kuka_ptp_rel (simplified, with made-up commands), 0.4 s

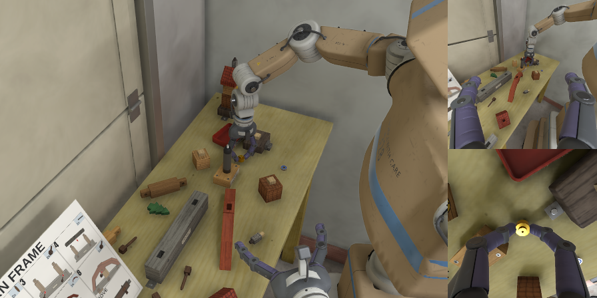R joints 78 46 -118 66 -53 6 -93, 400 -451 23, 0 0 -100, -89 -46 0, 17, tips 0 -17 146, 0 17 146. L joints 1 63 11 135 -48 26 169, 312 178 388, 25 -94 -22, -95 -28 12, 126, tips 0 75 146, 0 -74 147. Torso joints 592. Base. Camera 385 702 1035, 5 -76 -65, -100 -9 3

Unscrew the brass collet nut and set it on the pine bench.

R: PTP_REL {A1 -0.98, A2 -0.62, A3 -0.10, A4 -1.33, A5 0.82, A6 0.32, A7 -0.34}
R: GRIP(2.5)
